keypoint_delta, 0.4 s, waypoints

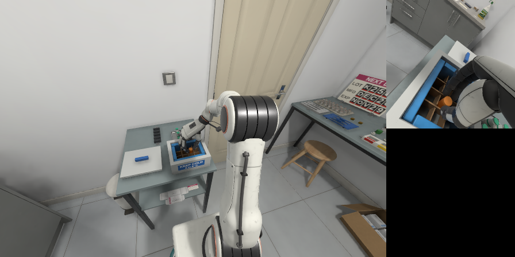R -15 619 528, -2 100 -3, -96 -2 -27, 22, tips 20 44 177, 34 88 178, 8 88 178, -14 57 87, -31 56 78. Base. Camera 710, 0 65 76, 100 0 0

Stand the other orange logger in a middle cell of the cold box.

R501492500503501501495501499t500500500i500500500m501500500r499500504l501499505 B500500500
